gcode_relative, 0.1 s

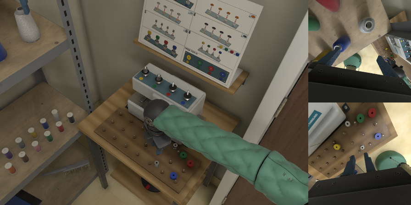R 683 -435 827, 1 -1 -100, -92 -40 0, 27. L 901 -10 1261, 0 0 -100, 0 -100 0, 110. Camera 178 -373 1715, 63 -6 -78, -7 -100 2

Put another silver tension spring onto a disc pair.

T1 G91 G1 X-2.8 Y-0.6 Z-15.6 A0.3 B0.1 C-0.8 S27.0
T2 G91 G1 X0.4 Y0.1 Z-0.2
